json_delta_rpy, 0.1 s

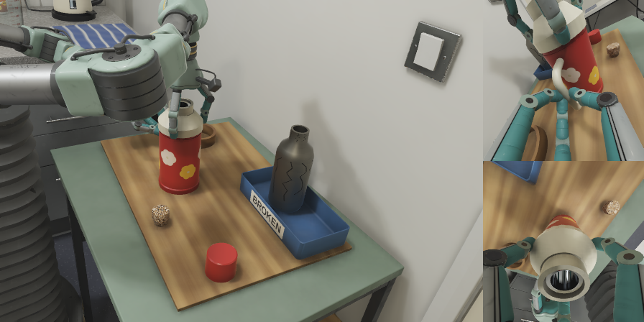R 488 -277 181, 0 0 -100, -98 18 0, 92, tips 0 -55 146, 47 28 146, -44 27 146. L 499 -179 107, 30 -91 -27, -95 -31 0, 5, tips 0 17 145, 7 -5 144, -4 -5 143. Base. Camera 83 -1006 622, 53 65 -54, 81 -57 11

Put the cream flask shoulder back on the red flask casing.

{"right": {"rotation": {"roll": -0.2, "pitch": 0.1, "yaw": -11.8}, "grip": 0.54}, "left": {"grip": 0.07}}
